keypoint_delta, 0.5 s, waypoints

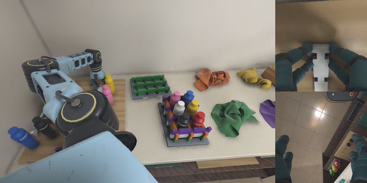R 423 290 -181, 0 100 0, -47 0 88, 112, tips 19 -66 131, 19 66 131, -19 66 131, -19 -66 131. L -240 551 603, -1 100 0, 100 1 0, 25, tips 19 20 130, 19 -22 131, -19 -21 131, -19 21 130. Base. Head 62 45. Camera 1453, 0 70 71, 100 0 0

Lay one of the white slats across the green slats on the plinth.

R500500500500500500500500500 L499475500487499502518500501t500476489i500537479m500537478r500465480 B500500500
